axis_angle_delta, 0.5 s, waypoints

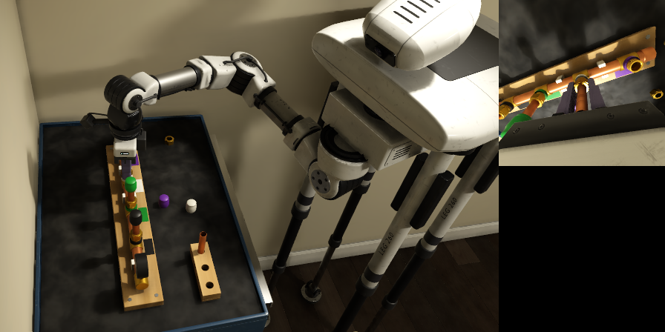R 656 -279 78, 0 0 -100, -43 -90 0, 23. Base. Camera 975 502 923, -49 -54 -69, -82 55 15

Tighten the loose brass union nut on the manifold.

rotation: 0.00 0.00 -1.00 51.3; gripper: 0.0
base: 0.0 0.0 0.0
